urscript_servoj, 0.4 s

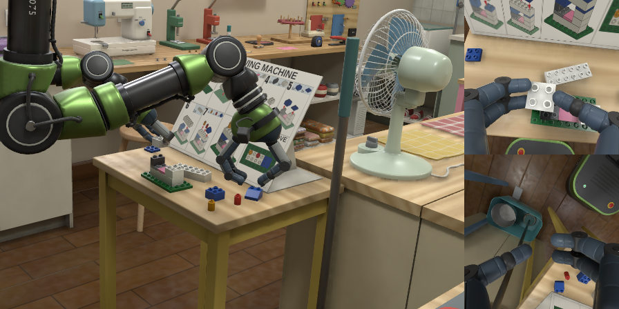R joints 16 -12 123 156 79 36, 400 -358 907, -1 1 -100, -59 81 1, 22, tips 0 -20 130, 12 19 130, -12 19 130. L joints -23 -16 110 28 -49 90, 482 50 864, 64 5 -77, 3 -100 -3, 25, tips 0 21 127, 12 -20 131, -12 -21 131. Torso joints 678. Base. Camera -342 -1149 1323, 62 72 -32, 77 -64 6
servoj([0.2830, -0.2153, 2.1484, 2.7309, 1.3736, 0.6251]) # right
rq_move(211) # right
set_thumb([0.000, -0.020, 0.130]) # right
set_index([0.012, 0.019, 0.130]) # right
set_middle([-0.012, 0.019, 0.130]) # right
servoj([-0.4056, -0.2746, 1.9245, 0.4920, -0.8536, 1.5702]) # left
rq_move(205) # left
set_thumb([0.000, 0.021, 0.127]) # left
set_index([0.012, -0.020, 0.131]) # left
set_middle([-0.012, -0.021, 0.131]) # left
set_torso([0.678])
set_base([0.000, 0.000, 0.0000])

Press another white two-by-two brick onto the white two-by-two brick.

set_index([0.012, 0.019, 0.131]) # right
set_middle([-0.012, 0.019, 0.131]) # right
servoj([-0.6463, -0.2029, 1.8271, 0.2872, -0.7475, 1.8406]) # left
rq_move(235) # left
set_thumb([0.000, 0.007, 0.121]) # left
set_index([0.012, -0.007, 0.124]) # left
set_middle([-0.012, -0.007, 0.124]) # left
